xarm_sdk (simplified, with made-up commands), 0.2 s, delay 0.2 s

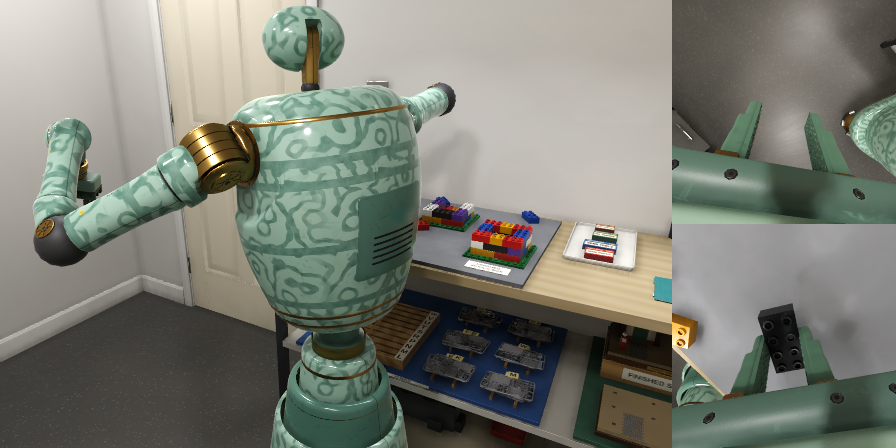R 336 -377 71, 0 0 -100, -3 -100 0, 30. L 519 356 167, 26 0 -97, -65 -74 -17, 45. Base. Camera -722 719 571, 67 -66 -35, -70 -71 -1
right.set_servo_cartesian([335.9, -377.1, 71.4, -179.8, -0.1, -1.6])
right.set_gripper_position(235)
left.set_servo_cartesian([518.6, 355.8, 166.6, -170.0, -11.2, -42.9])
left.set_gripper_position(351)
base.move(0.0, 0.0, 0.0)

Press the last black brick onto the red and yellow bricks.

right.set_servo_cartesian([295.6, -433.7, 82.8, -180.0, 0.7, 1.7])
right.set_gripper_position(6)
left.set_servo_cartesian([519.2, 356.3, 166.4, -170.0, -11.1, -42.9])
base.move(0.1, 0.1, 0.1)
